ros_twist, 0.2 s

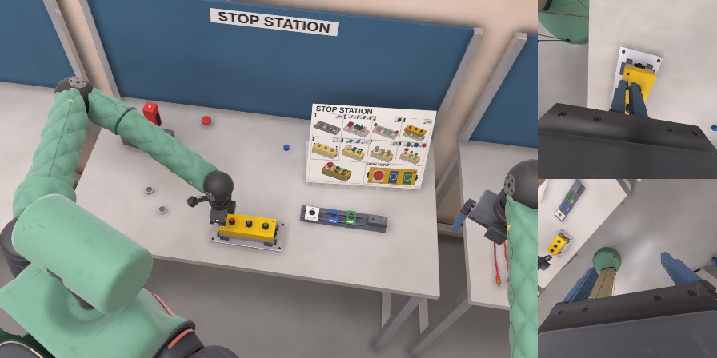R 604 -533 650, 0 0 -100, 0 -100 0, 110. L 532 117 115, 0 0 -100, 88 48 0, 8. Base. Camera 1 -429 1525, 45 31 -84, 59 -80 2

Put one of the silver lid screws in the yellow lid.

right_twist: {linear: {x: 0.000, y: 0.000, z: 0.000}, angular: {x: 0.00, y: 0.00, z: 0.00}}
right_gripper: {position: 0.110}
left_twist: {linear: {x: -0.005, y: 0.012, z: -0.001}, angular: {x: 0.00, y: 0.00, z: 0.00}}
left_gripper: {position: 0.000}
cmd_vel: {linear: {x: 0.000, y: 0.000}, angular: {z: 0.00}}
